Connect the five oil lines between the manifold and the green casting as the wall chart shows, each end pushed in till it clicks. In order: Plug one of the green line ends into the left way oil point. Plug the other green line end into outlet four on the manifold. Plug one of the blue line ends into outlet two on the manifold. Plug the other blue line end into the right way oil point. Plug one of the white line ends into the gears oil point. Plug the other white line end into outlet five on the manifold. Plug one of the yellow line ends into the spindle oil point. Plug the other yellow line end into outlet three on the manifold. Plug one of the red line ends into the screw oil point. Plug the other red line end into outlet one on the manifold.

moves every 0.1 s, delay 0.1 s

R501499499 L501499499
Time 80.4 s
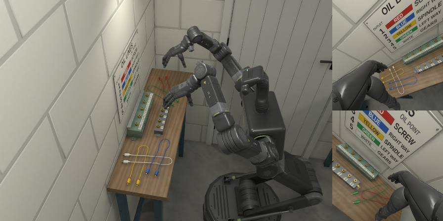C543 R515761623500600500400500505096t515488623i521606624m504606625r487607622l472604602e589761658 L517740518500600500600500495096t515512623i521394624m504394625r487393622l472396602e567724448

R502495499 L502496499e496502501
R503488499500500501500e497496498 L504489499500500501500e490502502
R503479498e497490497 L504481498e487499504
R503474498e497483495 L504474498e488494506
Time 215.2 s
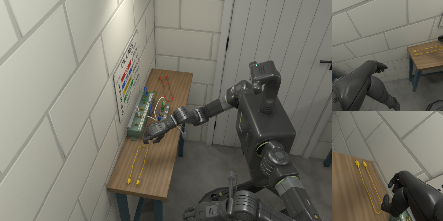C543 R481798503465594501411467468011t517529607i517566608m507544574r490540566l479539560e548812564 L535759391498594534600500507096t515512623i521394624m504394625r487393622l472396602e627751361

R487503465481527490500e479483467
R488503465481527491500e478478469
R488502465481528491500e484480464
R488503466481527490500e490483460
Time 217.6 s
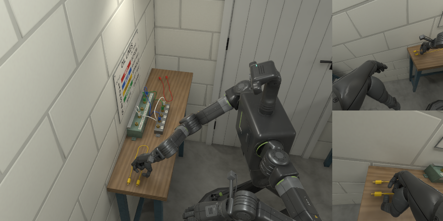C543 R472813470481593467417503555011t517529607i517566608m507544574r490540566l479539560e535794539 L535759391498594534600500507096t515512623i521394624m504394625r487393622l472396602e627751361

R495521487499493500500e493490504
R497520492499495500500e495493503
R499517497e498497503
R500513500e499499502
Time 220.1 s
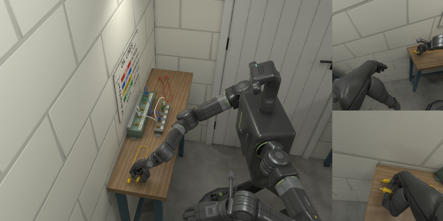C543 R470816464485592465412504547001t519535606i518558606m507544564r491541557l479540552e531788541 L535759391498594534600500507096t515512623i521394624m504394625r487393622l472396602e627751361

Rm500501498l500501498
Rr499501499l500501499
hold
hold
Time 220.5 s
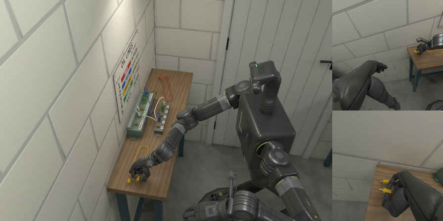C543 R469816464485592465412504547002t518535606i520558606m507545562r490542556l478541551e531788541 L535759391498594534600500507096t515512623i521394624m504394625r487393622l472396602e627751361

R503485507503498501500i500492496r500502500l500501500
R506470515506495503500e492486513
R509459528511490506500e488480525
R511457540518485508500e488477536
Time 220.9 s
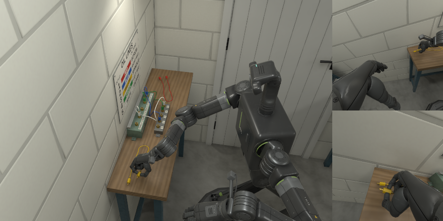C543 R471805470483594472409496541002t518535606i518558606m507545562r490543556l478542551e528784547 L535759391498594534600500507096t515512623i521394624m504394625r487393622l472396602e627751361

R513463550523481510500t500510495i501493497e491477545
R513471554525480511500t501511494i502491496e495477551
R513476557526479511500t501513493i502489495
R512477557527479511500t501515491i502488493
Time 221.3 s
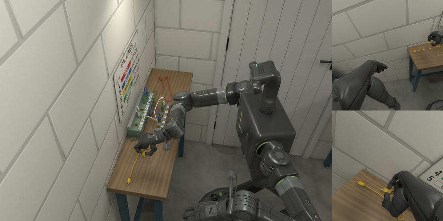C543 R476792493472596499404472508002t518534606i519558606m507545562r490543556l478542551e526774568 L535759391498594534600500507096t515512623i521394624m504394625r487393622l472396602e627751361

R510479556527478511500t502517490i503486492
R507482553527478511500t502519488i503485491
R503487549527479511500t502518489e521478555
R498490545526479512500t501516491i502486493r500500499e525479551
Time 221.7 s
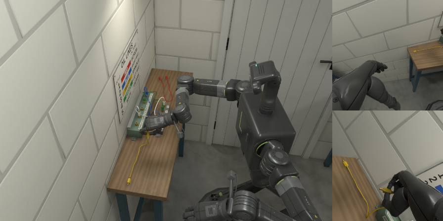C543 R478784516452585523415461465001t518535606i519558606m507545562r490543556l478542551e532765592 L535758391498594534600500507096t515512623i521394624m504394625r487393622l472396602e627751361

R494493543526478512500t501511494i502490496m500501499l500500499
R491496541526479511500t501510495i500492497
R488498540526479511500t502512494i498490495
R486499539526478512500t503514492i500488494m500500501l501500501
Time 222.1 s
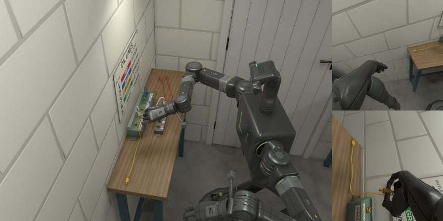C543 R473782536427560534442472423002t517535606i519558607m507546561r490543555l478542550e546760611 L535758391497594534600500507096t515512623i521394624m504394625r487393622l472396602e627751361

R477501538526478512500t503516490i502486492
R469506535524480511500t503518489i502485491
R471517526518485508500t503520488i500483490
R479527515511491505500e504506502
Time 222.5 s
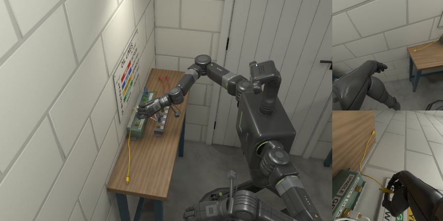C543 R462786549412539529466493406001t518536606i519558607m507546563r490543555l478542551e557758620 L535758391497594534600500507096t515512623i521394624m504394625r487393622l472396602e627751361

R489530506505495502500t503518489i503485491e500509499
R497524501t502513492i502489494m500500499
R501515499t502509496i501493497l500500499
R500505500
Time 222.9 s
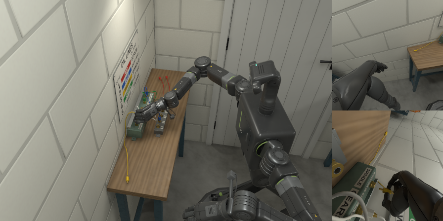C543 R460794549411537527469495405002t518535606i521558607m507546562r490543555l478542551e557762620 L535759391498594534600500507096t515512623i521394624m504394625r487393622l472396602e628751361

Rt501509495
Rm500500501l500500501
hold
hold
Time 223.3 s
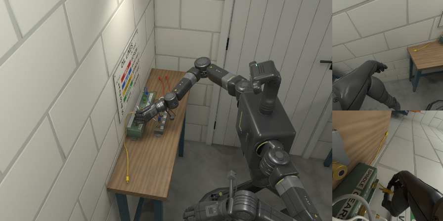C543 R460794549411537527469495405002t519535607i519558607m507546563r490543555l478542551e557762620 L535758391498594534600500507096t515512623i521394624m504394625r487393622l472396602e627751361

hold
hold
R500500500
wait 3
R500504499
R500508498499500501500
R500509498
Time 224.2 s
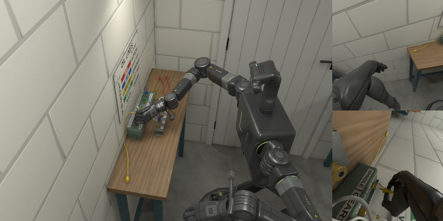C543 R460796548411537527469494405002t519535607i519558607m507546563r490543555l478542551e556763619 L535758391497594534600500507096t515512623i521394624m504394625r487393622l472396602e627751361

R500506500
hold
Rt502512493i501491495
R500502501t503514492i502489494
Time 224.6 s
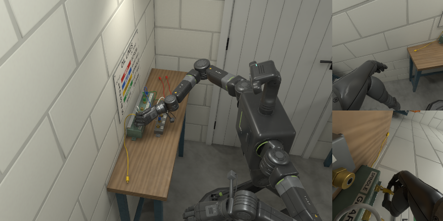C543 R460797548411536527469494405002t518535607i519558607m507546563r490543555l478542551e556764619 L535758391497594534600500507096t515512623i521394624m504394625r487393622l472396602e627751361

Rt503516490i503487493
Rt503518489i503485492
R500503500t503520487i503484490
R500504500
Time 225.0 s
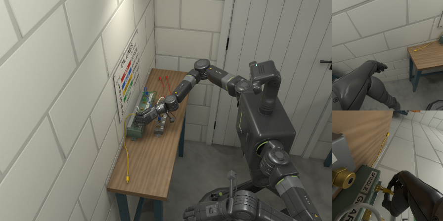C543 R460798548411536527469494405002t518535606i518558607m507546563r490543555l478542551e556765619 L535758391497594534600500507096t515512623i521394624m504394625r487393622l472396602e627751361

R500504500
R500505501i503483490
hold
hold
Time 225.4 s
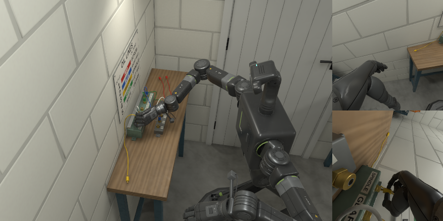C543 R460798548411536527469493405001t517536606i519558607m507546563r490543555l478542551e556765619 L535759391497594534600500507096t515512623i521394624m504394625r487393622l472396602e628751361

hold
R500504502501500499500t505523484i504480487
R500505503t506524483i505479486
R500508503
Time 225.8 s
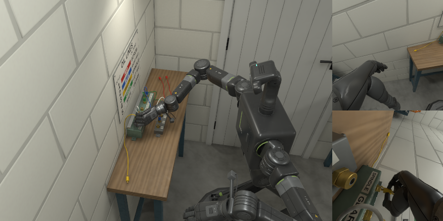C543 R460798549411536527469494405001t518536606i518558607m507546563r490543555l478542551e556765619 L535759391497594534600500507096t515512623i521394624m504394625r487393622l472396602e628751361

R501511503
R501513503
R501515503
R500515503
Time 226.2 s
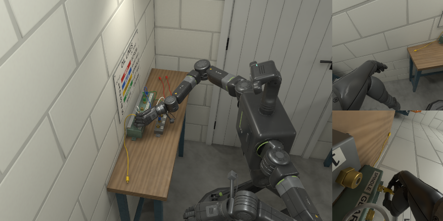C543 R460799549410535527469494405000t517537605i518558607m507546563r490543555l478542551e557766619 L535758391497594534600500507096t515512623i521394624m504394625r487393622l472396602e628751361

R499515502501500498500t504522485i505478484
R500514502
R501511501
R502511502
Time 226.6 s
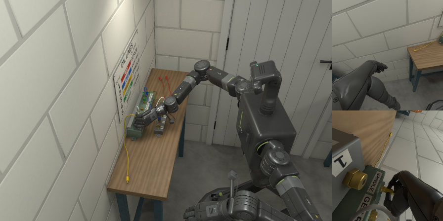C543 R459801549411536527469494405000t515537604i518558607m507546563r490543555l478542551e556766619 L535759391497594534600500507096t515512623i521394624m504394625r487393622l472396602e627751361

R503512503
R502512504
R501511504
R501506502
